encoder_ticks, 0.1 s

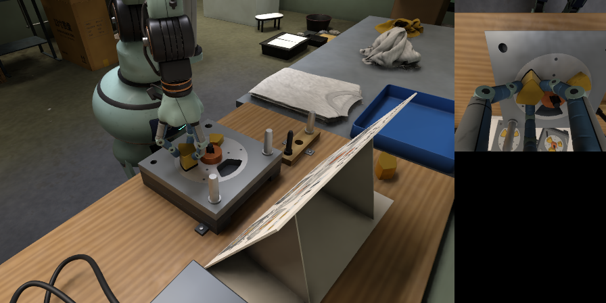R joints 20 13 133 6 27 -93, 308 -117 111, -1 0 -100, 38 92 0, 35, tips 0 -23 145, 22 13 146, -24 13 146. Torso joints 271. Base. Camera 775 -408 533, -58 52 -62, 68 73 -3
2274,2194,3557,2119,2360,995,35,0,-23,145,22,13,146,-24,13,146,271,0,0,2048

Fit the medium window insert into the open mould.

2274,2205,3560,2122,2345,991,20,0,0,133,-9,-3,126,9,-5,126,272,0,0,2048
